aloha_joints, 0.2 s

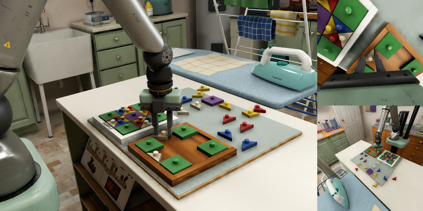R joints 10 26 10 122 -7 33 -41, 465 -14 50, 0 1 -100, 71 -70 0, 28. Torso joints 540. Base. Camera 35 -686 473, 49 78 -40, 83 -56 -7
[0.179, 0.457, 0.166, 2.121, -0.124, 0.574, -0.719, 0.25, 0.540, 0.000, 0.000, 0.000]

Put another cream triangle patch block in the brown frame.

[0.177, 0.453, 0.168, 2.114, -0.122, 0.584, -0.718, 0.25, 0.540, 0.000, 0.000, 0.000]
